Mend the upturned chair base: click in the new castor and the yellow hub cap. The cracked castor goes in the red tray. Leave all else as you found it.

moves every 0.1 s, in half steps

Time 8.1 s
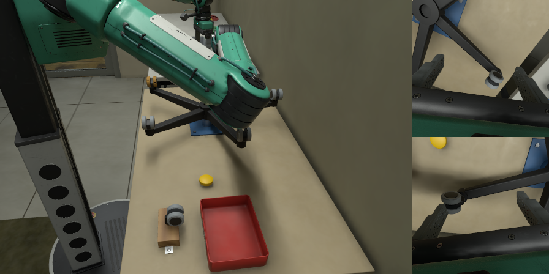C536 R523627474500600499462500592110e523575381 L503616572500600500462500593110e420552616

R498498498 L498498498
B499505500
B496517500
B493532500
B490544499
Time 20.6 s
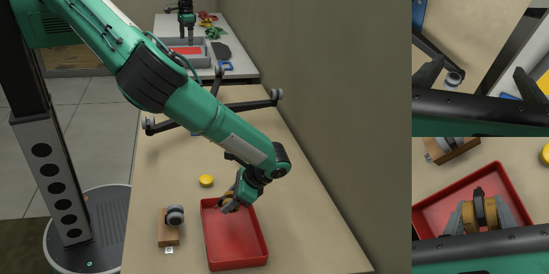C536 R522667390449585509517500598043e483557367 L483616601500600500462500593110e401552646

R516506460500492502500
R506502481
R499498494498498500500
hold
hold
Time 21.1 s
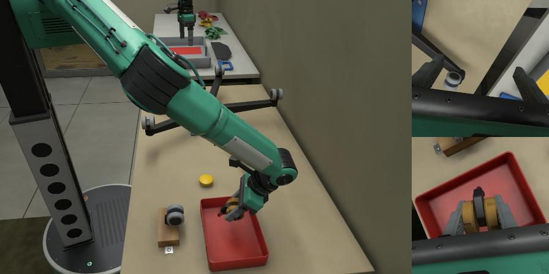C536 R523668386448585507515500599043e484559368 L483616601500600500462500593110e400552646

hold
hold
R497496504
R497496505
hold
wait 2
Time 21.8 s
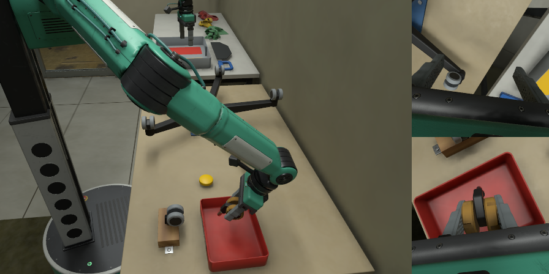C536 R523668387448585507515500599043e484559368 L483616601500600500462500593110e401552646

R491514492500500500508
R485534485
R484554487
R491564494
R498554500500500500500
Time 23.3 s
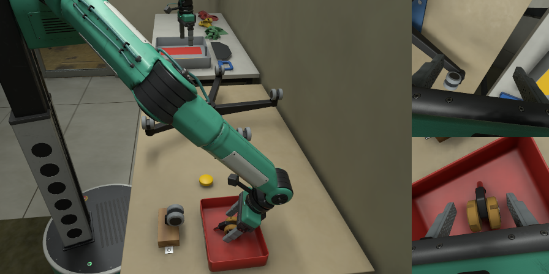C536 R523682384448585507515501599080e486569377 L483616601500600500462500593110e401552646

R483438503498494487500
R460442504498490479500
R437450508499486473500
R421458509500484471500
R415466510499484473500
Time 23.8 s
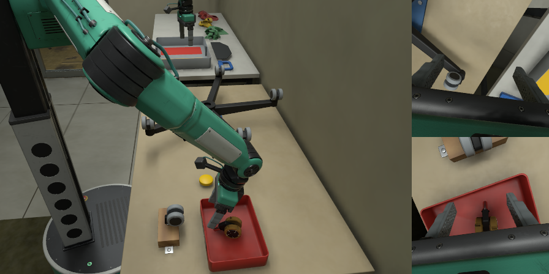C536 R511669385465594501504500600080e474548357 L483616601500600500462500593110e400552646

R412470511501484474500
R412472511501486474500
R417478508501486476500
R425484506502488478500
R444488505504492482500
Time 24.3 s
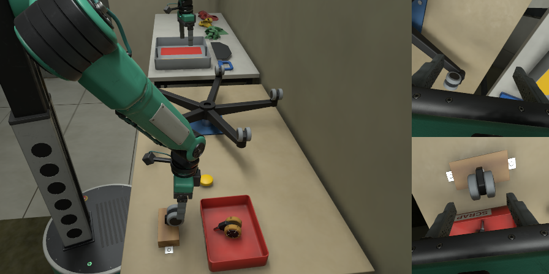C536 R488662387490600499490500600080e460532347 L483616601500600500462500593110e401552646

R460492504502494490500
R479496502
hold
hold
hold
hold
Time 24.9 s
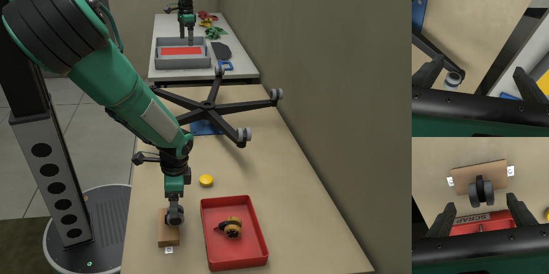C536 R484662387493600499488500599080e458530346 L483616601500600500462500593110e401552646

hold
R496514501500500500488
R494530501
R494542501500502500500
R494548501
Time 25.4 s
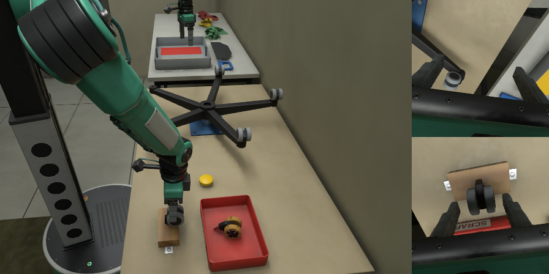C536 R483669387493600499489500599068e461534347 L483616601500600500462500593110e401552646

R494550501
R493546503
R494538501
R496528501
R496514499
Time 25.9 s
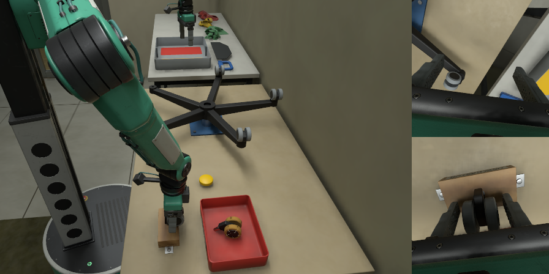C536 R483680387493600499489500599068e465543350 L483616601500600500462500593110e401552646

hold
hold
R498498502500500500461
hold
hold
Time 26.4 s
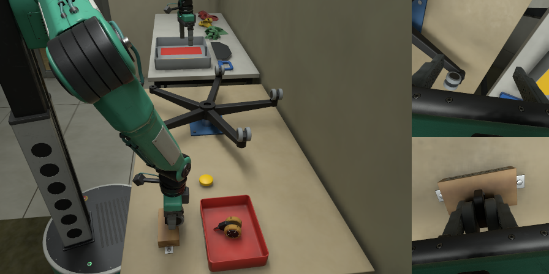C536 R482680387493600499489500599043e465543350 L483616601500600500462500593110e401552646

hold
R500496500
R500484500
R502468500
R502456500
R502450500
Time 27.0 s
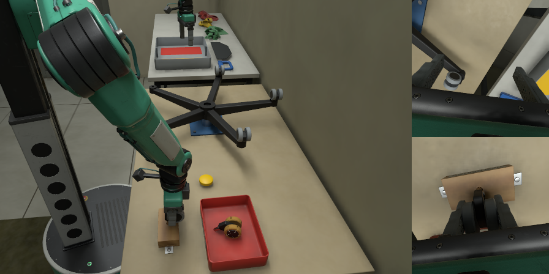C536 R483675387492600499489500599043e463539349 L483616601500600500462500593110e401552646

R502454502
R500464502
R500480500
hold
hold
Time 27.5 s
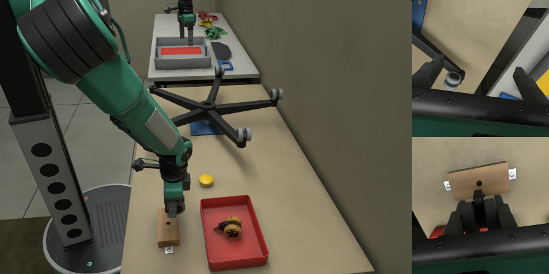C536 R484667388493600499489500599043e461534347 L483616601500600500462500593110e401552646

hold
hold
hold
R496488518
R495476538500500498500
R493470564
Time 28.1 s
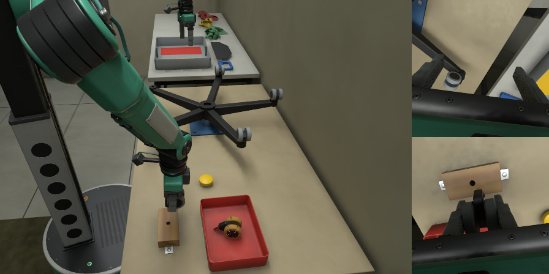C536 R483665393493600499489500599043e461533347 L483616601500600500462500593110e401552646

R491472586
R490474600
R492474604500500498500
R492476604e536540523
R492476604e543544531
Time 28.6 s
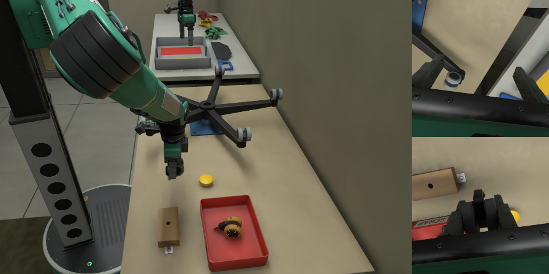C536 R481658420494600499489500599043e467541351 L483616601500600500462500593110e401552646

R492476604e546550538
R490478604e547554542
R490480604502500498500e548554548
R492478604
R490478604500500498500
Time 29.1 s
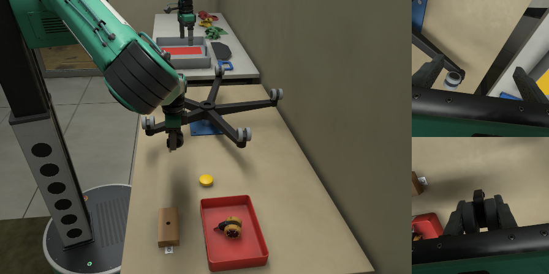C536 R479653448495600500489500599043e479555363 L483616601500600500462500593110e401552646

R490480604
R490480604
R488480604
R484482601500500498500
R484482603e544546596
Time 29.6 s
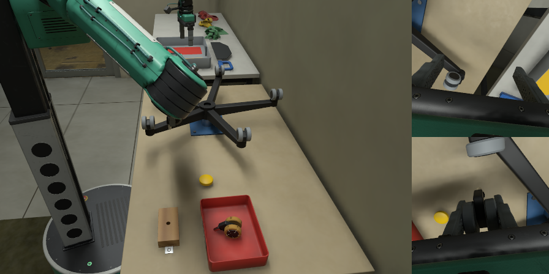C536 R476648476496600500489500599043e491571384 L483616601500600500462500593110e401552646

R478484602
R471486602
R470490600502500498500
R466492599
R464494597
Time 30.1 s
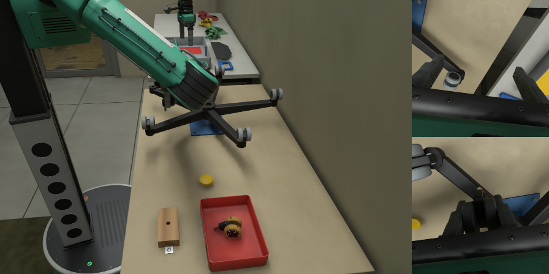C536 R469646504497600500489500599043e498583413 L483616602500600500462500593110e401552646

R464494599500500498500
R464494599
R464494599
R464494597
R464494597
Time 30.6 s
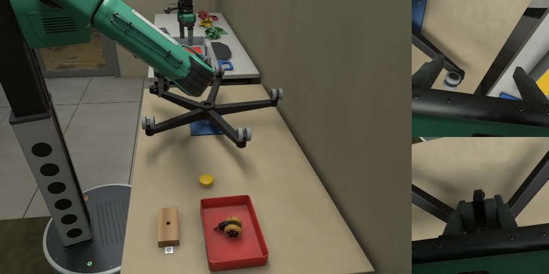C536 R459645531498600500489500599043e497589443 L483616602500600500462500593110e400552646

R464494597502500498500e475512603
R464494597e470510602
R464494597500500498500e466504601
R467496595e464498599
R468498591502500498500e462494590
